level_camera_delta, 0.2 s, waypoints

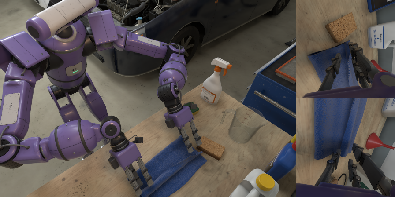R -27 772 296, 42 76 -49, 49 -64 -59, 30. L 183 765 463, 42 77 -49, 48 -64 -59, 30. Camera 831, 0 72 69, 100 0 0

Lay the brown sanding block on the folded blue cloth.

R486477502506502497540 L506479502507508494540
